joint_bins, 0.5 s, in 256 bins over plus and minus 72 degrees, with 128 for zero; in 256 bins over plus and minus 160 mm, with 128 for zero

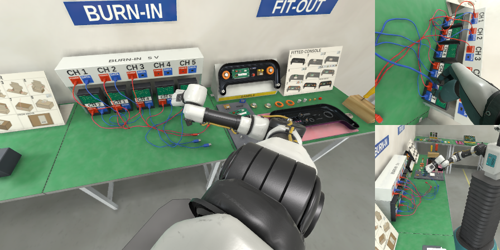R joints -12 61 118 21 -61 -6, 435 -487 172, 17 -63 -76, 91 40 -13, 2, tips 15 35 124, 17 59 126, 7 45 63, -10 43 56, -22 42 51. Torso joints 370. Base. Head -49 49. Camera 53 -64 688, 42 -49 -76, -75 -66 2

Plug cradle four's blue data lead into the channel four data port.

169 119 97 183 139 45 0 128 130 127 128 126 127 128 128 128 128 128 128 128 128 127 128 128 128 128 128 128
